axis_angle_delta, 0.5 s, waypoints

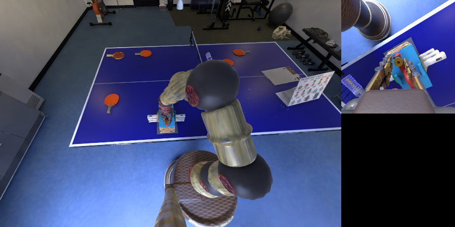R 431 199 233, 0 0 -100, 45 89 0, 35. Base. Head -3 60. Camera 43 191 1038, 49 -3 -87, -5 -100 0

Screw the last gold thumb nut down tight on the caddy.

position: 0.0 0.0 0.1; rotation: 0.00 -0.01 1.00 24.5; gripper: 2.1
base: 0.0 0.0 0.0
